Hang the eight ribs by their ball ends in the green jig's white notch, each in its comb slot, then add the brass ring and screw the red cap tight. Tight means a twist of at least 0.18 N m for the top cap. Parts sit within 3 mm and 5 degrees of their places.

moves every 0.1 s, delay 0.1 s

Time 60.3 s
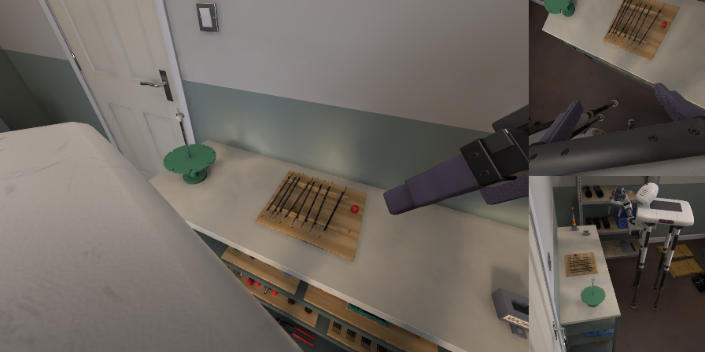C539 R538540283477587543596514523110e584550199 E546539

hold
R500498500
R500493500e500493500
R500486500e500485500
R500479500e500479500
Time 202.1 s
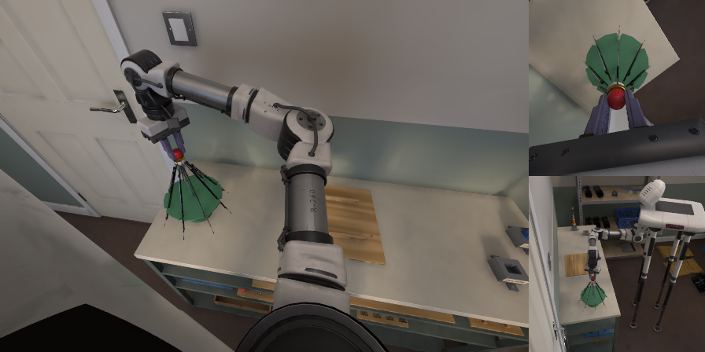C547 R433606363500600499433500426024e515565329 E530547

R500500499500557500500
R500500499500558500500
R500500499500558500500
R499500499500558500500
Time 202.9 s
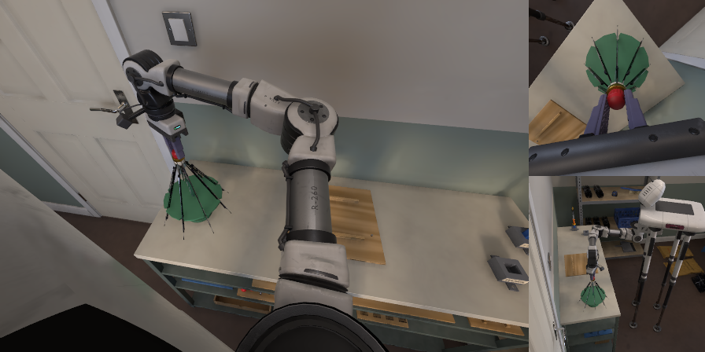C547 R433606363500600499431501573024e516560328 E530547

R499500499500557499500
R499500500500557500500
R499500500500558500500
R499500500500558500500
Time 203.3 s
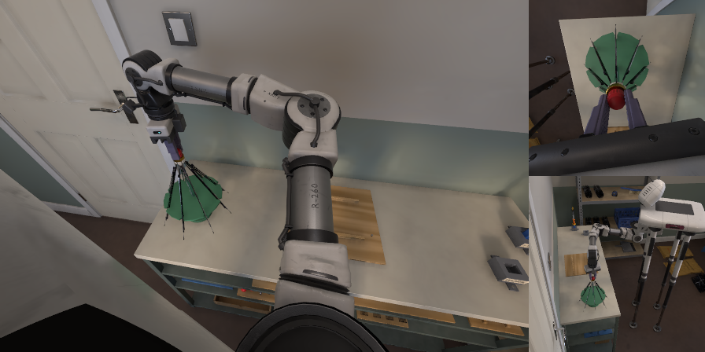C547 R433606363500600499508501600024e516557327 E530547

R499500500500558499500
R499500500500558499500
R499500501500557499500
R499500501501557500500
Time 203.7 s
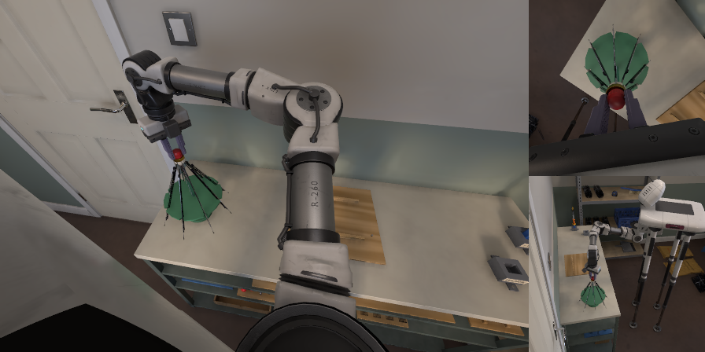C547 R433606363500600499580501561024e516552326 E530547

R499500501501558499500
R499500501501558499500e499499500
R500500501501557499500e500505502
R500500501500557499500
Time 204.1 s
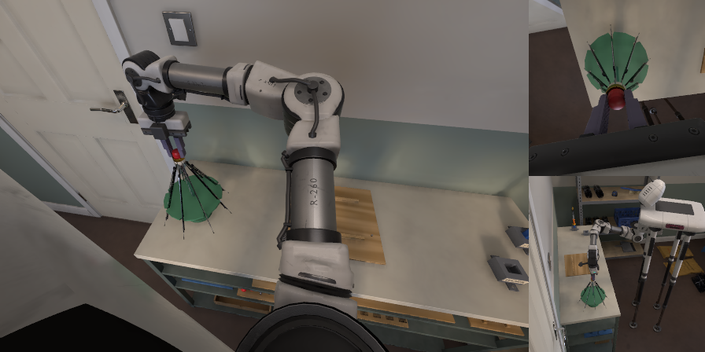C547 R433607363500600499598500481024e516550325 E530547

R500500501500557499500e500499499
R500500501500557499500e499502501
R500500501500557499500
R500500501500557499500
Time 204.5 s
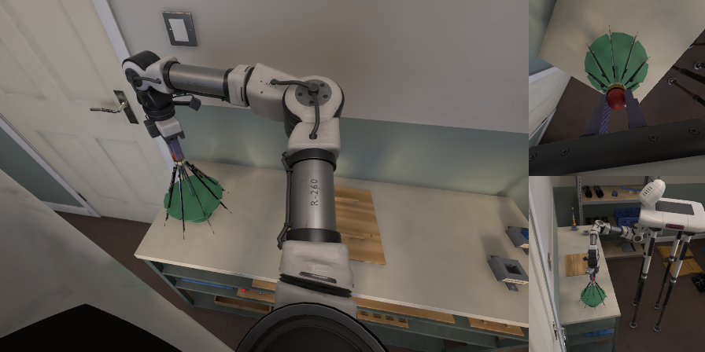C547 R433607363499600499552500415024e516550325 E530547

R501500500500554499510
R501500500500534499500
R501500500500513499500
hold
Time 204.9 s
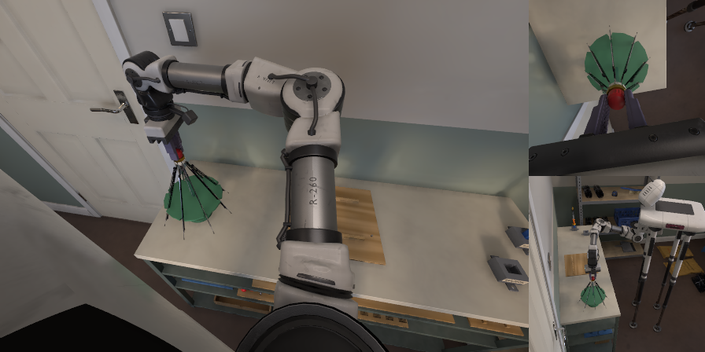C547 R433607363500600499484499401029e515547324 E530547

R500500500500496500500
R499500500500477500500
R500500500500457500500
R500500500500447500500
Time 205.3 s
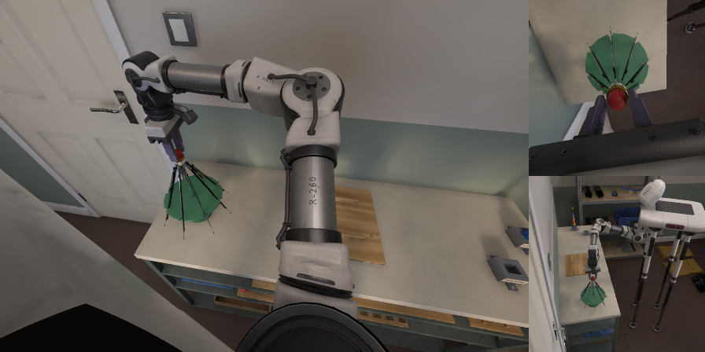C547 R433607363500600499495499400034e515547324 E530547

R500500500499445500500
R500500500499445500500
R500500500500445500500
R500500500500445501500
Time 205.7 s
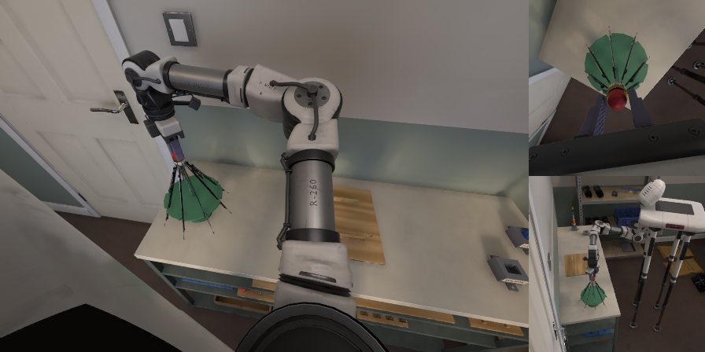C547 R433607363500600499568499426034e516552326 E530547

R500500500500445501500
R500500500500445500500e501513503
R500500500500445500500
R500501500500445500500
